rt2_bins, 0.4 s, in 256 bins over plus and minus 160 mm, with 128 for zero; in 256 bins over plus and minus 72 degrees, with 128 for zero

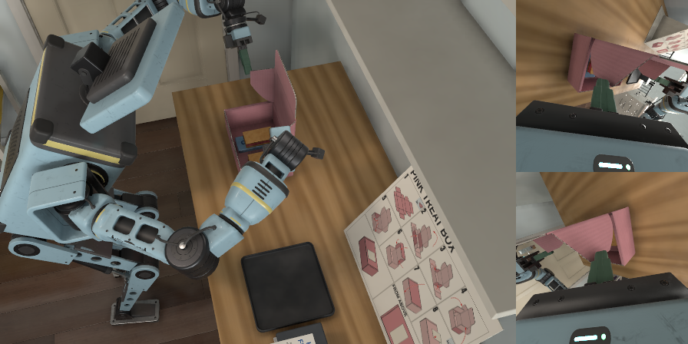R 584 -135 192, -1 66 -76, 0 -76 -66, 0. L 545 174 194, 15 -65 -74, 15 -73 67, 0. Base. Camera 447 -999 1271, 6 59 -80, 99 -13 -3

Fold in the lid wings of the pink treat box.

0 120 164 128 128 128 128 255 129 91 128 128 128 128 255 128 128 128
